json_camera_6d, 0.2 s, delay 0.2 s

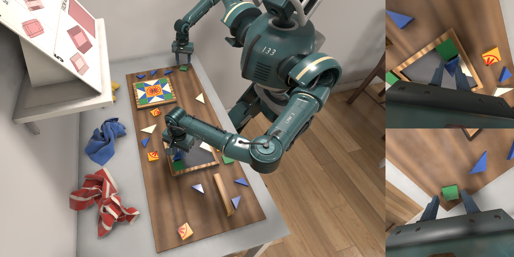R -53 -371 1329, 1 65 76, -98 -15 14, 53. L -53 100 931, 1 64 77, -87 -37 32, 27. Base. Camera 842, -1 -64 -77
{"right": {"position": [-0.053, -0.371, 1.329], "rotation": [-0.205, 0.747, -0.633, -0.979, -0.151, 0.139], "gripper": 0.053}, "left": {"position": [-0.053, 0.100, 0.931], "rotation": [-0.487, 0.672, -0.558, -0.873, -0.369, 0.318], "gripper": 0.027}, "base": [0.000, 0.000, 0.000]}

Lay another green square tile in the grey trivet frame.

{"right": {"position": [-0.053, -0.370, 1.338], "rotation": [-0.210, 0.749, -0.628, -0.978, -0.154, 0.142], "gripper": 0.053}, "left": {"position": [-0.053, 0.100, 0.931], "rotation": [-0.487, 0.672, -0.558, -0.873, -0.369, 0.318], "gripper": 0.017}, "base": [0.000, 0.000, 0.000]}
